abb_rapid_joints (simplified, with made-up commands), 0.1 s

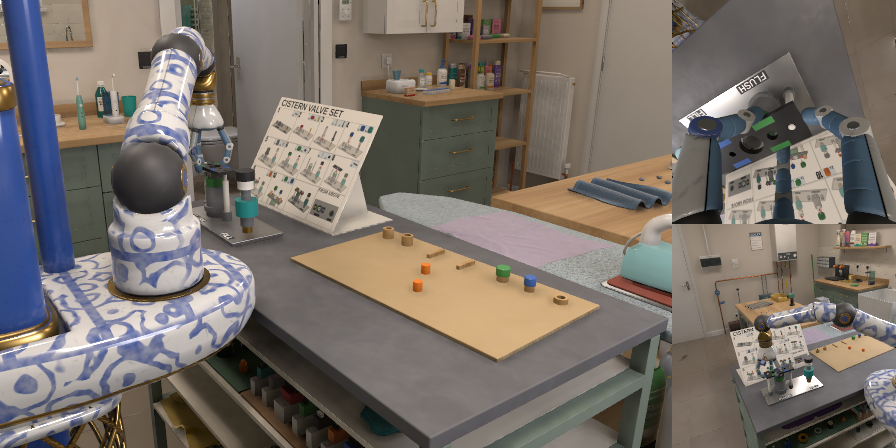R joints -58 56 2 45 -2 80 29, 381 533 132, 0 -2 -100, 85 52 0, 50, tips 0 -34 146, 27 15 146, -29 16 146. Torso joints 585. Base. Camera -250 -947 503, 54 78 -32, 82 -57 0
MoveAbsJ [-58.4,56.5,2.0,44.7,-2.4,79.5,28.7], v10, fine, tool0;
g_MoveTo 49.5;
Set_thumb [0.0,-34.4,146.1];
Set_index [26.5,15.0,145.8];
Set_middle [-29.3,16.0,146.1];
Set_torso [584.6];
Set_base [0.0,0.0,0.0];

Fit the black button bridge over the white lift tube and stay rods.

MoveAbsJ [-58.4,56.5,2.0,44.5,-2.4,79.7,28.7], v30, fine, tool0;
g_MoveTo 34.7;
Set_thumb [0.0,-21.9,142.2];
Set_index [16.9,8.2,142.4];
Set_middle [-15.5,3.2,140.2];
